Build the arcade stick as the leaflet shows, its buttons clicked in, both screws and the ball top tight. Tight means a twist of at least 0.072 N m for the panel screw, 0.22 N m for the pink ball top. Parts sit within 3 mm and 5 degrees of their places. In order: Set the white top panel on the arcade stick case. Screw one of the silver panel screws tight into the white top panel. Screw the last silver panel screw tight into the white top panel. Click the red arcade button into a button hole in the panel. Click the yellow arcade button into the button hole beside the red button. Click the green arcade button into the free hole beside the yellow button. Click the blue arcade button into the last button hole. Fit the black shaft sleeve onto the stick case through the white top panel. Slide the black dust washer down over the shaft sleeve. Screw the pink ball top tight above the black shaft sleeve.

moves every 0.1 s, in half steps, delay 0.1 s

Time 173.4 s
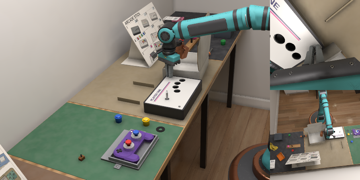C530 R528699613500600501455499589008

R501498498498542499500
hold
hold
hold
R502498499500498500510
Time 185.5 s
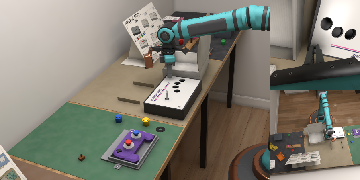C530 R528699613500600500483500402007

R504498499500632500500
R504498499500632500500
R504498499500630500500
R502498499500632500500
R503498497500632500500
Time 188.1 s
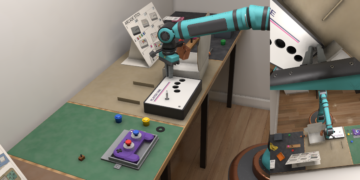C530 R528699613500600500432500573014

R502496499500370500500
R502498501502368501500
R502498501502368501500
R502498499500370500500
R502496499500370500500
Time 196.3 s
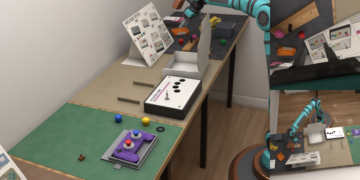C530 R561681741451582529440492421053

R496588576521492506500
R494576548515496505500
R495556524
R496528505
R498510499
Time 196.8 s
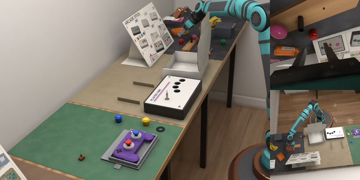C530 R560698754446576536444500417053

hold
hold
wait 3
R497496495
hold
hold
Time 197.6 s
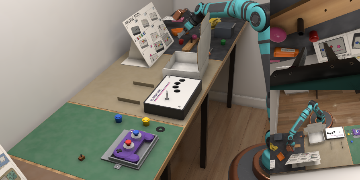C530 R559699754447576536444500417053

R501496496
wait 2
R499512498
R498528499
R496538499
R496534501
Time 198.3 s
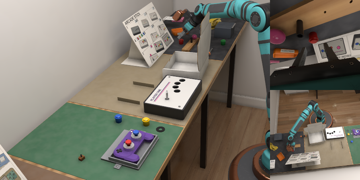C530 R559703754447576536444500417053

R496520499
R499508498
hold
R501496496500498500496
hold
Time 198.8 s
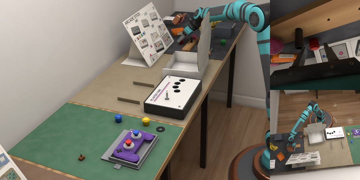C530 R559707754446576536444500417053

R501496498500500500496
R501496498
R501496498500500500496
hold
R501498498500500500496
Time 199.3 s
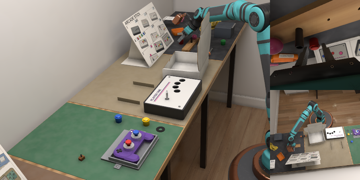C530 R559706755446577535445500417042

hold
R501496496500500500496
hold
R501496498502500501496
hold
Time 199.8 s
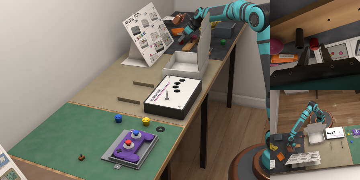C530 R559706755446577535445500417032

R499498498500500500496
hold
hold
hold
R501480496
R500462494
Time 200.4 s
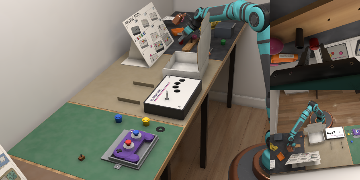C530 R559706755446577536445500417032

R501428477497498497500
R498406458493498496500
R497394432488496492500
R493398417486496492500
R489404403484494491500
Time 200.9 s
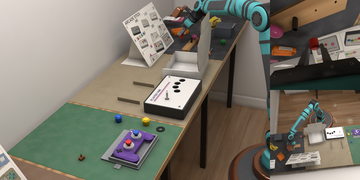C530 R559689747448580531446497416032

R485412395484494491500
R482418390484494489500
R477426387484496489500
R473432386487496488500
R468436382489496488500
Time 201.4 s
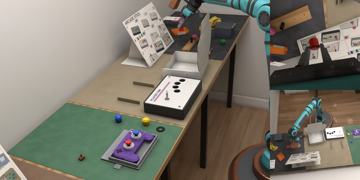C530 R554671723454587519448491415032

R464442381491496489500
R461448380493496489500
R458454381495496490500
R457458379497496489500
R455462378497496489500
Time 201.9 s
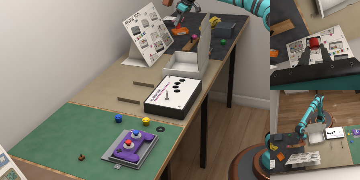C530 R546659697461591513450491414032

R455466378497496489500
R455470378498498491500
R457472377500498492500
R460476375500496492500
R462480374500496492500
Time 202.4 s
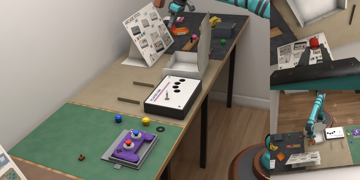C530 R535653669469594512451495413032

R465486373500496494500
R468488369501496496500
R472492369501494498500
R478498370502494499500
R482504370501492502500
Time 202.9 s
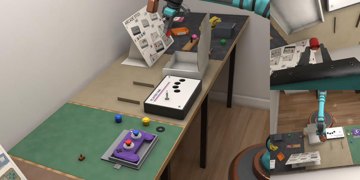C530 R527650640473596512454498411032

R489512369503490505500
R495520369502488509500
R500530373503488511500
R507542377504486516500
R514552381504484520500
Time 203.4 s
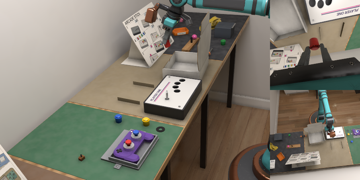C530 R524655611467594512461499408032

R521562387505482525500
R525570395507480527500
R527580404508480529500
R528586412508480529500
R526594426509484528500
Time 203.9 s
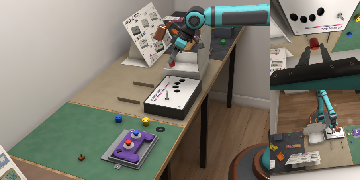C530 R528671587448585512475498403032

R523598442508486523500
R515586463506490516500
R510562480
R504532493
hold
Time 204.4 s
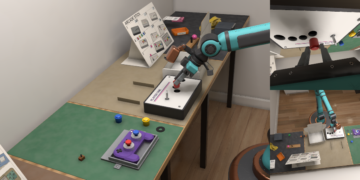C530 R532689577436576511483500401032

hold
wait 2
R502498499
R504498499
R504500499
hold
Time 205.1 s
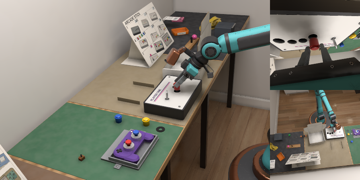C530 R532690577436576511483500401032

hold
hold
R502506501
R500516500
R500522500
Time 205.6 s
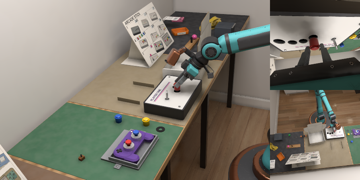C530 R532692577436576511483500401032

R501522498
R502522499
R502520499
R502516499
R502506499
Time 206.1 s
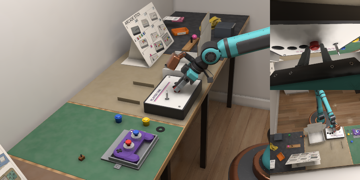C530 R532697577436576511483500401032

hold
hold
R500498500500500500510
R501498498500500500507
R502496499
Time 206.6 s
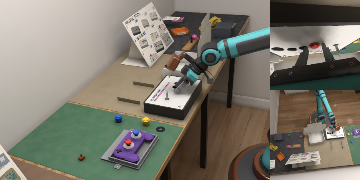C530 R532697577437577511483500401039

R502492499
R500488500
R498486499
R498486499
R501488498
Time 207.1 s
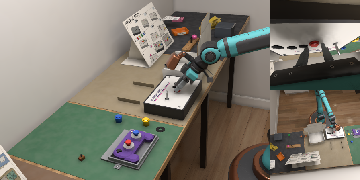C530 R532695577437577511483500401039

hold
hold
R502498501500500500461
hold
hold
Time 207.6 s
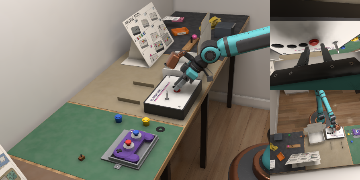C530 R532695577437577511483500401013

hold
hold
R501504498
R499508498
R498514499
R498518499
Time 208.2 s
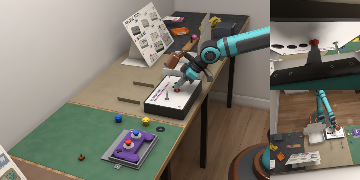C530 R532695577436576511483500401000

R496522501
R494526500
hold
hold
R496512499
R498496499499500498510
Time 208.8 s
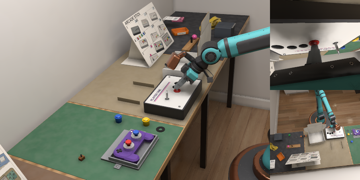C530 R532696577436576511483500401000

R498468493499500498506
R496440484500500500512
R482418463500500500500
R465418444500498500526
R441434426
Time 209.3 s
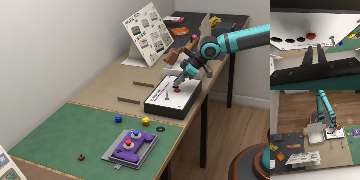C530 R529685573436576511483500401026

R431454417500498500513
R424480411500498500500
R425500407500496500506
R427522407
R429536408
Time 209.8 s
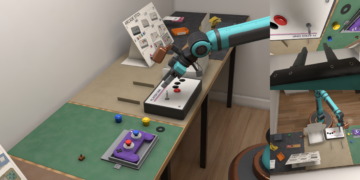C530 R513679555437577510485500401051

R432548413499498502500
R435554416499496502503
R443564427
R451568440
R469562464
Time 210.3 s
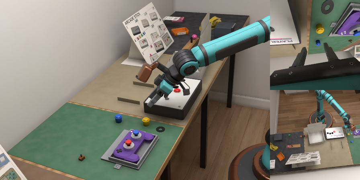C530 R498691536436577509487501401054

R484548483
R497526497
R502510501
hold
hold
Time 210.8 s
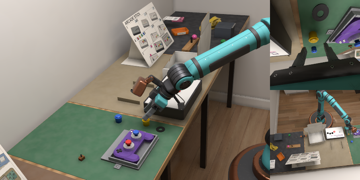C530 R494700533436576509487500401054

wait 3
R502496501
hold
hold
R501510502
R499524502
R498534501
R498532501
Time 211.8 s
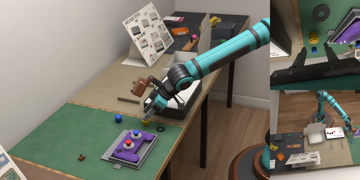C530 R494702533436576508487500401054

R499522502
R502510501
hold
R504496499500500500496
hold
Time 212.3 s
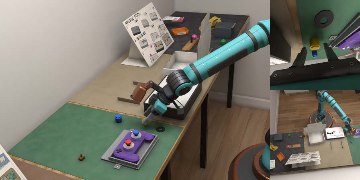C530 R493707533436576508487500401053

R502496501500500500496
hold
R502498501500500500496
hold
R502498501500500500496
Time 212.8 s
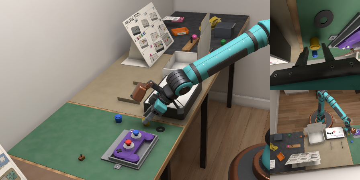C530 R493706533436577508487500401042

R502496501
R502496501500500500496
hold
R502498499500500500496
hold
